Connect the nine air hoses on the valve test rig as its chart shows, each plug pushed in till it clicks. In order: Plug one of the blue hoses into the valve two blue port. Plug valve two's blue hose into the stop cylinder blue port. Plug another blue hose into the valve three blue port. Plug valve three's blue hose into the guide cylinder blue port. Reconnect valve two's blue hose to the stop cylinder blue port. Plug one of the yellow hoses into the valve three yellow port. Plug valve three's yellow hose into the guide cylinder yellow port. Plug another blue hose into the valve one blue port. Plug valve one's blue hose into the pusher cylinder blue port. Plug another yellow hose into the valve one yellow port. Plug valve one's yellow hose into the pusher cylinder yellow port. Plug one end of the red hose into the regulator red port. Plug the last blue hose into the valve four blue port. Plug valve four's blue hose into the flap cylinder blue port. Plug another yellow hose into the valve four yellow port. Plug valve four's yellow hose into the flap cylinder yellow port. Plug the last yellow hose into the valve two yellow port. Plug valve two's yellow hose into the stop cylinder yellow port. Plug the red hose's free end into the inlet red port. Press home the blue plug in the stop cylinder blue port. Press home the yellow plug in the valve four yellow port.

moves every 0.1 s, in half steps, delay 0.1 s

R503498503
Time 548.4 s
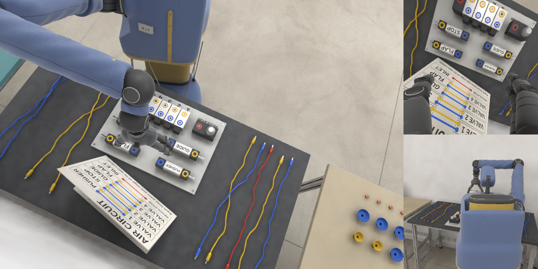C571 R467740320500600500599499489152t500408677i515590678m485590678e373650376

R503496503
R502490501e499496497
R502482501e499488497
R504476502e499482497
R503470503e499476497
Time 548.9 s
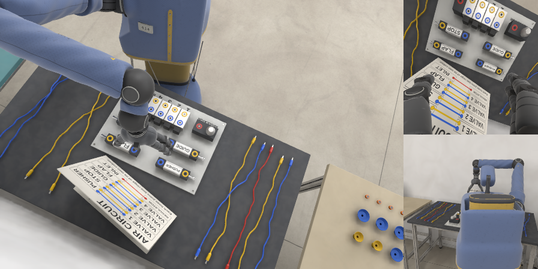C571 R467738320501600500599499490152t500408677i515590678m485590678e373647376

R503464503e499468497
R503456503e499462497
R504452502e501460498
R502444501e502458501
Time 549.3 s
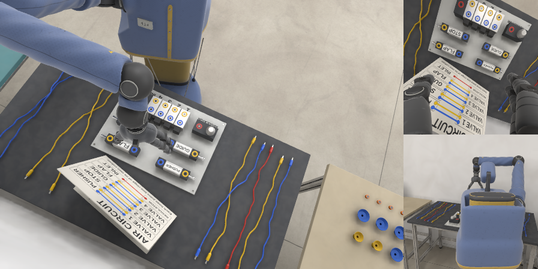C571 R467730320501600500599499489152t500408677i515590678m485590678e374639376

R502446501e500458500
R503450503e501458498
R503456503e500460496
R504454502e499460497
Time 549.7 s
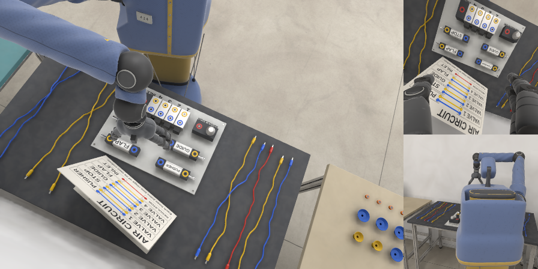C571 R467720320501600500599499490152t500408677i515590678m485590678e374629377

R502454501e499460497
R501452503e501460498
R503456503e499462497
R504458502e500464496
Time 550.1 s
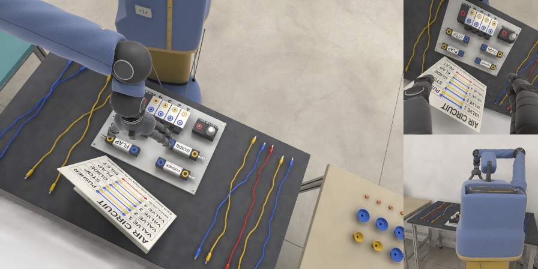C571 R467710320501600500599499489152t500408677i515590678m485590678e374620377

R504456502e500462496
R504456502e499460497
R503452503e499458497
R503450503e499458497
